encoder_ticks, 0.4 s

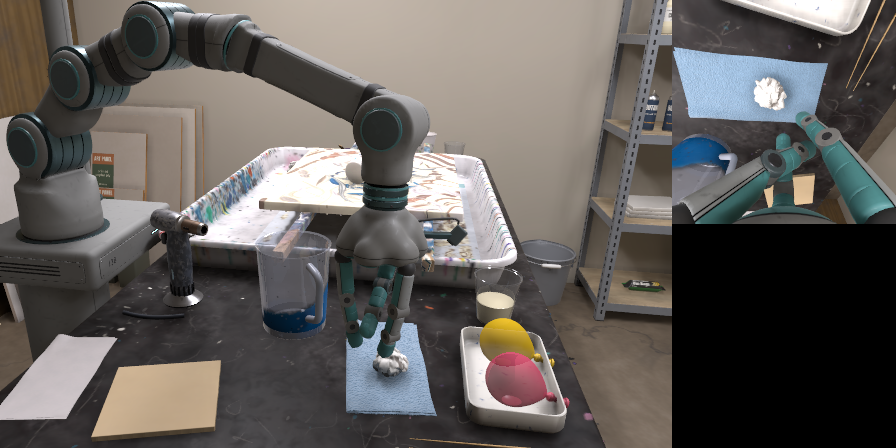R joints 15 45 10 55 -4 70 93, 684 -269 89, -2 -7 -100, -28 -96 7, 40, tips 0 35 158, 21 18 190, -24 13 190. Camera 732 -948 486, -15 93 -33, 99 16 1
2218,2563,2160,2672,1999,2846,3106,40,0,35,158,21,18,190,-24,13,190

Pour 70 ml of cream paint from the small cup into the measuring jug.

2219,2553,2138,2654,2000,2898,3102,40,0,35,159,20,18,190,-24,13,189
